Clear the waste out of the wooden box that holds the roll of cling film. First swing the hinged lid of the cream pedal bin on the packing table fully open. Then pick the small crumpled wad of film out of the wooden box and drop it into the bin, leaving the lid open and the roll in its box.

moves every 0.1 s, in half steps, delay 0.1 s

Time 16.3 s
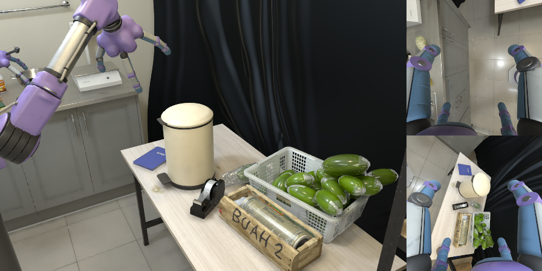C527 R445576548514575565598479504195t500390679i609500679m500609679r391500679 L261639696513592537593502462195t500610679i610500679m500390679r390500679

hold
Ri503500499r497500499
Ri513500494r487500494
Ri523500489r477500489
Ri526500486r474500486
Ri521500486r479500486
Ri514500489r486500489
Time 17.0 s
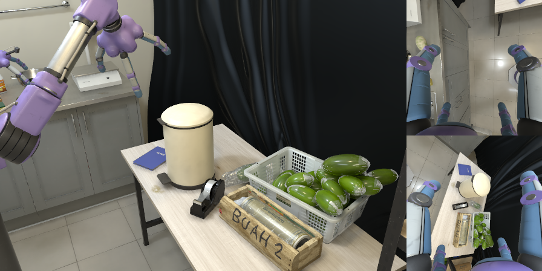C527 R445576548514575565598479504195t500390679i639500664m500609679r361500664 L261639696513592537593502462195t500610679i610500679m500390679r390500679

Ri505500495r495500495
Ri508500493r492500493
Rt500501500i506500495m500499500r494500495
R503504506502500504500t500512500m500488500
R510510518505502508500
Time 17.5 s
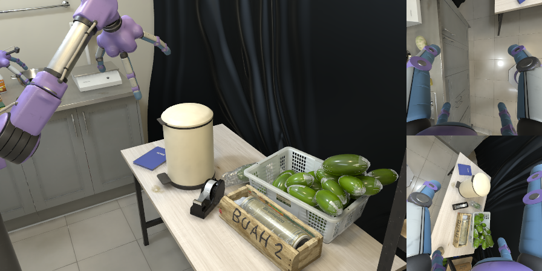C527 R445576548513574566598480503191t500394679i646500658m500605679r354500658 L261639696513592537593502462195t500610679i610500679m500390679r390500679

R521524540511506516500t500510499m500489499
R530536559519508527500t500506499m500490499
R539548576524510535500t500506500m500489500
R542554583525512536500t500506500m500488500
R538556585527512537500t500507500m500487500
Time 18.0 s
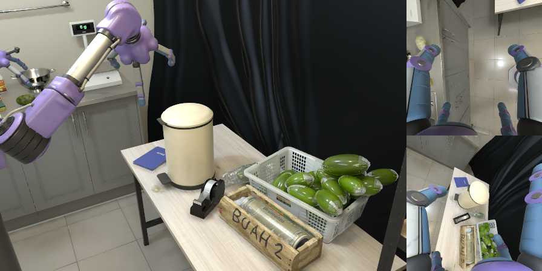C527 R453586565501565576600505495158t500409679i646500657m500586679r354500657 L261639696513592537593502462195t500610679i610500679m500390679r390500679

R538558585529514538500t500508500m500488500
R539560583530516539500t500508500m500488500
R536560584531518537500t500508500m500488500
R532560579531518537500t500508500m500490500
R526560574531518534500t500508500m500495500
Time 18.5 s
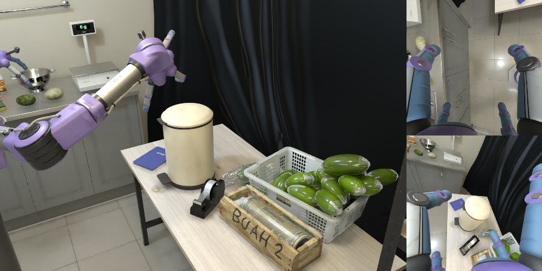C527 R461601587493541591590542487127t500421679i646500657m500568679r354500657 L261639696513592537593502462195t500610679i610500679m500390679r390500679

R525558568529518533500t500509500m500497500
R521556563529518533500t500510500
R516554556527518532500t500505500i499500501m500491499r501500501
R512550547523518528500t500504500i499500500m500499500r501500500
R509546540521518524500t500508499i499500501m500490498r501500501
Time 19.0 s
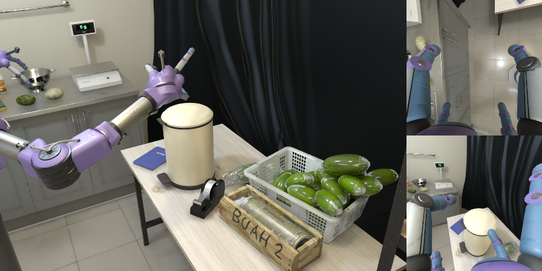C527 R466615602499517599571569488109t500432679i645500658m500561678r355500658 L261639696513592537593502462195t500610679i610500679m500390679r390500679

R506546536520520526500t500503500i501500499m500503500r499500499
R502554536524522530500i504500496m500504501r496500496
R499560537526526534500i502500498r498500498
R499562534526528534500i503500497r497500497
R493558531525528536500m500501500
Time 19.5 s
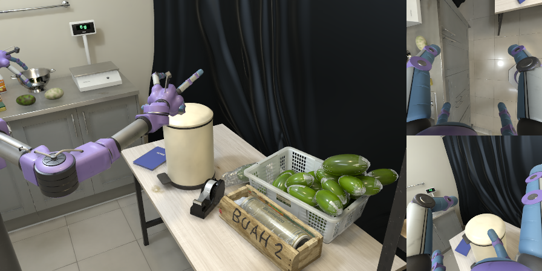C527 R467629612518498598546588493109t500436679i644500660m500564679r357500660 L261639696513592537593502462195t500610679i610500679m500390679r390500679

R489556526524528538500
R487556522523530537500
R483554518520530537500
R480552514520530537500
R481550512519530539500
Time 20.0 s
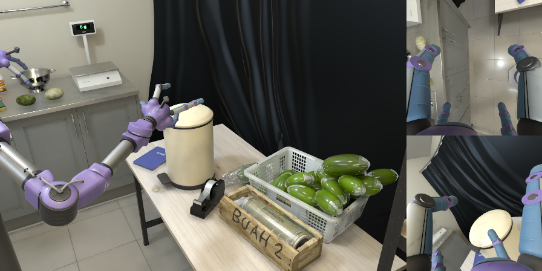C527 R465643617546490588513599505109t500436679i644500660m500565679r356500660 L261639696513592537593502462195t500610679i610500679m500390679r390500679

R479550511516528540500
R478548513515528541500
R477544512512528542500
R476542514511528544500
R476542514510528543500
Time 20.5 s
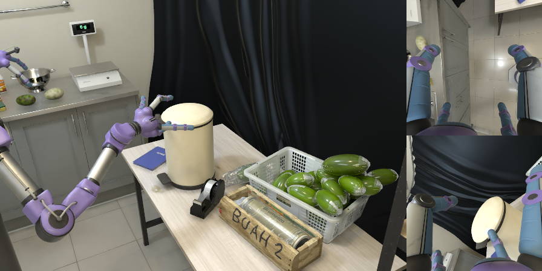C527 R460656619569501572478595520109t500436679i644500660m500565679r356500660 L261639696513592537593502462195t500610679i610500679m500390679r390500679

R476542516509526545500
R475540518507526544500
R473538519506526545500
R470536519505526547500
R469536521503526546500
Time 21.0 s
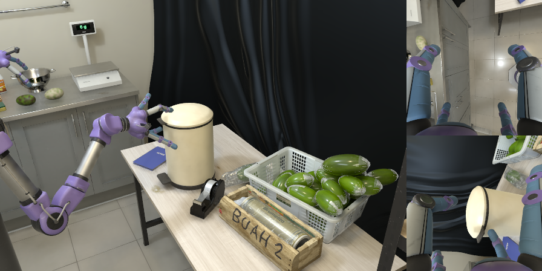C527 R453667623578527556448578535109t500436679i644500659m500565679r356500660 L261639696513592537593502462195t500610679i610500679m500390679r390500679

R470536524501526545500
R466536526501526545500
R467530525500524539500
R475522518499518530500
R484514511499510518500
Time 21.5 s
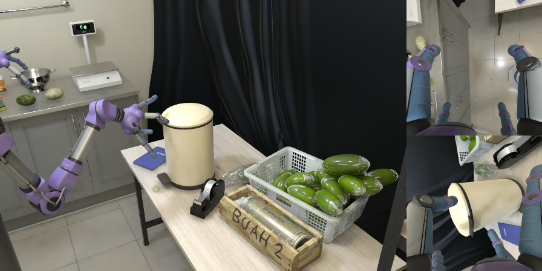C527 R444676629574554540433555549109t500436679i644500659m500565679r356500660 L261639696513592537593502462195t500610679i610500679m500390679r390500679

R492508505499504509500
hold
hold
R503500499
R510500506
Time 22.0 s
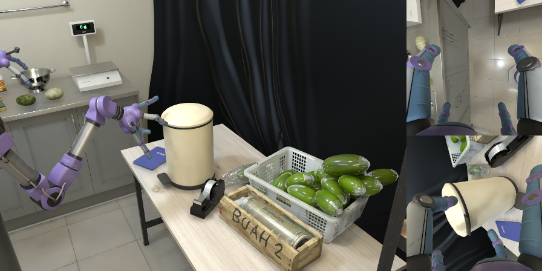C527 R443677629572557539431553550109t500436679i644500659m500565679r356500660 L261639696513592537593502462195t500610679i610500679m500390679r390500679

R521500515
R539500525
R551498532
R552498531
R544496524
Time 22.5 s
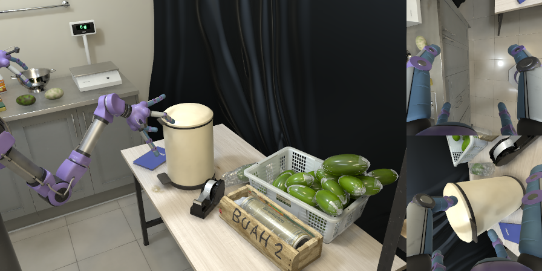C527 R454677636572557539431553550109t500436679i644500659m500565679r356500660 L261639696513592537593502462195t500610679i610500679m500390679r390500679

R531486514
R517476507
R505462503502502501500
R501448498504504500500
R505432499506504501500
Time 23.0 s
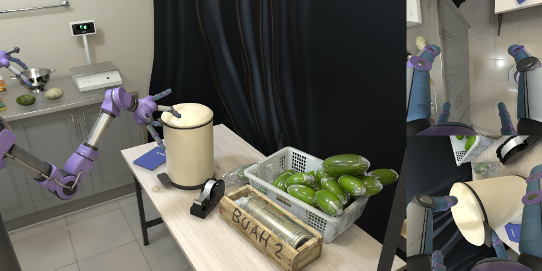C527 R458670638573557538432552552110t500436679i644500659m501566679r356500660 L261639696513592537593502462195t500610679i610500679m500390679r390500679

R511418502508504502500
R519406507510506503500
R527402509510508503500m498498500
R534402513512508503500
R542404516512508503500m497497500
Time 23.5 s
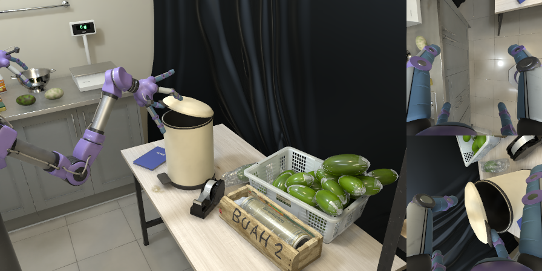C527 R463646640573556539434545560111t500436679i644500659m502566679r356500660 L261639696513592537593502462195t500610679i610500679m500390679r390500679

R551408521512508503500m497497500
R557412525511508502500m497497500
R563420528511508502500
R568426531512508503500
R575436535513506501500
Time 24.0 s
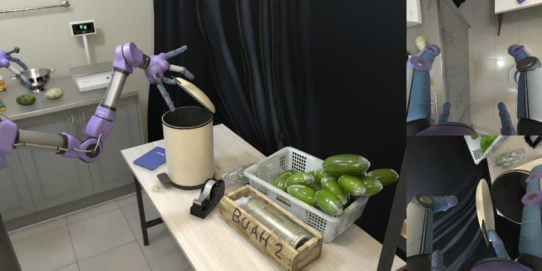C527 R479623646574554540437537568109t500436679i644500659m500565679r356500660 L261639696513592537593502462195t500610679i610500679m500390679r390500679

R578444537513506501500m498498499
R583454537512508500500
R582462539512508500500
R575476538512506500500m499499500
R568484534510504499500
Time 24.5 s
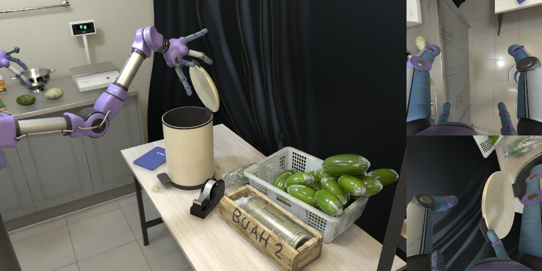C527 R500611656575552540440528575108t500436679i644500659m499563678r356500660 L261639696513592537593502462195t500610679i610500679m500390679r390500679

R560492528507504500500m500500501
R552496526507504500500m501501500
R542500523507504500500m501501500
R535502519m501501500
R524504514503502499500
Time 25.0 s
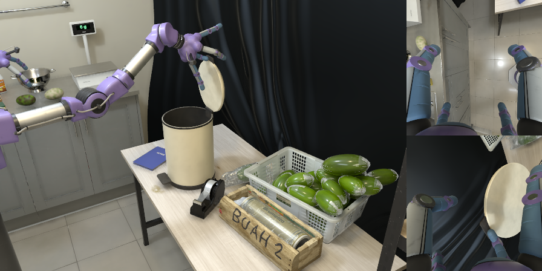C527 R513610663576551540443523579108t500436679i644500659m500564679r356500660 L261639696513592537593502462195t500610679i610500679m500390679r390500679

R514504508
R506504506501500498500
hold
hold
hold
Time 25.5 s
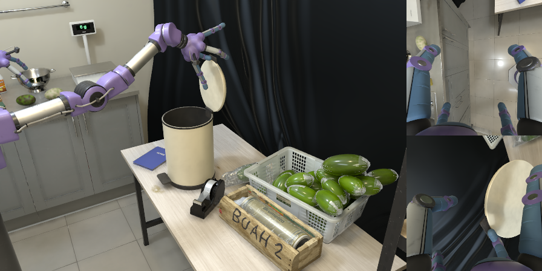C527 R515610664576550541443522579108t500436679i644500659m501564678r356500660 L261639696513592537593502462195t500610679i610500679m500390679r390500679

R492508493500502500500t500488500m499514500
R482514483t500476500m499530500
R474528469500506504500t500467500m500536499
R471540455502510508500t500469500m500527500
R482556443503514511500m500518500
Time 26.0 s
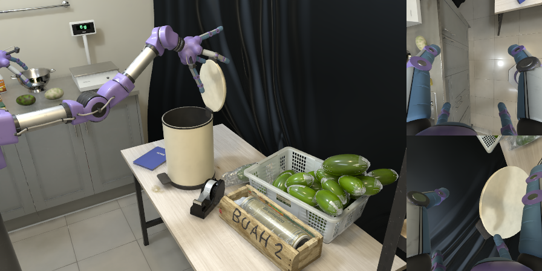C527 R510615658576552538446520582179t500401679i644500659m500600679r356500659 L261639696513592537593502462195t500610679i610500679m500390679r390500679

R499570434504518514500t500491500m500509500
R512578433503520515500t500497500
R517582431504522516500t500498500
R518582430503524518500t500500499
R518582430503524518500
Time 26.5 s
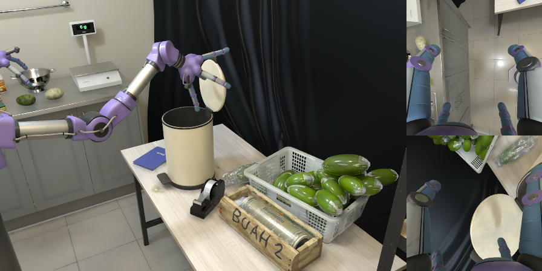C527 R513635639575561526460510591195t500391679i644500659m500609679r356500659 L261639696514592537593501462195t500610679i610500679m500390679r390500679

R517582431504522516500
R518582430503522515500
R517582429503524515500t500500501
R515582428504524516500
R514582429505524515500
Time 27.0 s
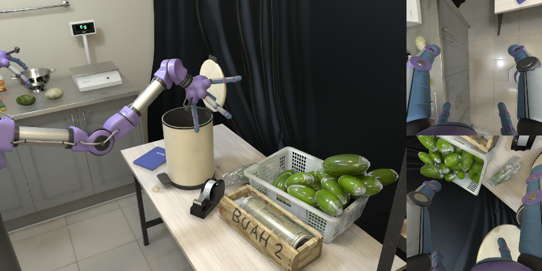C527 R517657620570571514479502598195t500391679i644500659m500609679r356500659 L261639696514592537593501462195t500610679i610500679m500390679r390500679

R515580428505524515500
R512580428505524515500
R510580427504522514500
R509580426504522514500
R509580426505524515500
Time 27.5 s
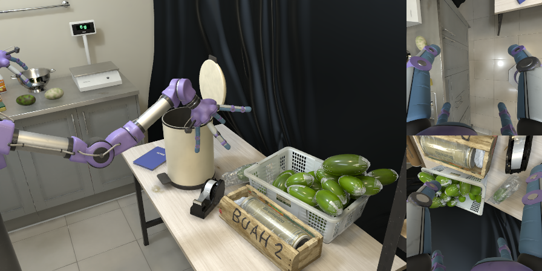C527 R520679600562578503501495600195t500392679i644500659m500609679r356500659 L261639696514592537593501462195t500610679i610500679m500390679r390500679

R506580427505524515500
R504580426504524514500
R504578426505524512500
R503578428505524512500
R500580426505524512500
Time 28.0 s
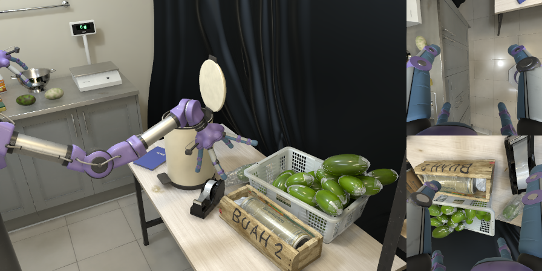C527 R521700581552585494524492597195t500392679i644500659m500609679r356500659 L261639696514592537593501462195t500610679i610500679m500390679r390500679

R499582427505522512500
R497582426506522510500
R494582431504522509500
R491580432502522508500
R491574441503518506500
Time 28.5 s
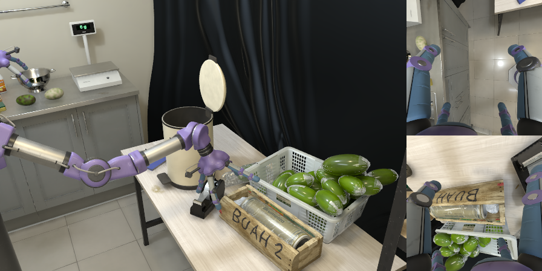C527 R519722562542590488544491589195t500392679i644500659m500609679r356500659 L261639696514592537593501462195t500610679i610500679m500390679r390500679

R494556455502514504500
R496538472501508503500
R497516489500504500500
R498506496
R500500500500500500500
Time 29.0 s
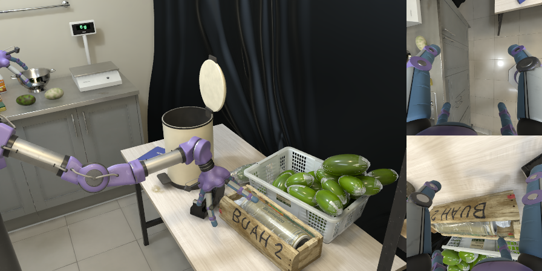C527 R518731554539591486551491585195t500392679i644500659m500609679r356500659 L261639696513592537593502462195t500610679i610500679m500390679r390500679

hold
hold
hold
R500508500
R500518500
R497532501
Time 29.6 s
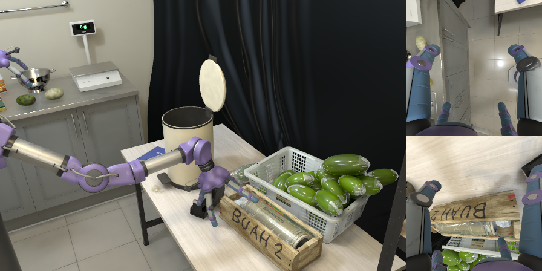C527 R518732555539591486551491586195t500392679i644500659m500609679r356500659 L261639696513592537593502462195t500610679i610500679m500390679r390500679

R497544501
R497550501
R496550500
R490536494500498500500
R482522487
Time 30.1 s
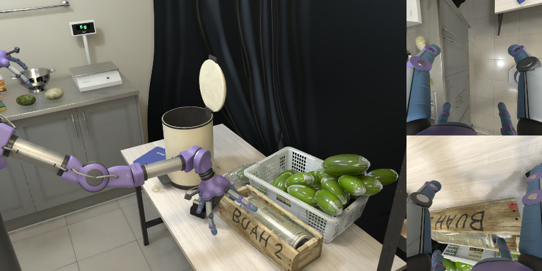C527 R517744555539591486551491586195t500392679i644500659m500609679r356500659 L261639696513592537593502462195t500610679i610500679m500390679r390500679

R475510476500496500500
R468504467502494501500
R460500458502496504500
R451500453500498507500m503492503
R448498451501502510500m504489505
